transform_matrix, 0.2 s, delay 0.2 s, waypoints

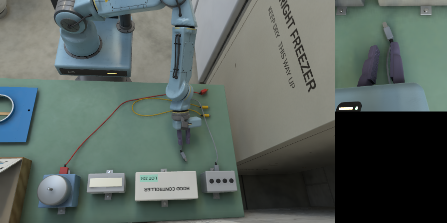R 524 419 849, 84 9 -54, 18 -98 11, 20. Camera 743 259 1653, -39 12 -91, 3 99 12
matrix: 0.521 0.176 0.835 0.524 0.186 -0.978 0.090 0.419 0.833 0.108 -0.543 0.849; gripper: 0.020

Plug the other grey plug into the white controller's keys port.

matrix: 0.521 0.177 0.835 0.544 0.187 -0.978 0.090 0.421 0.833 0.109 -0.542 0.847
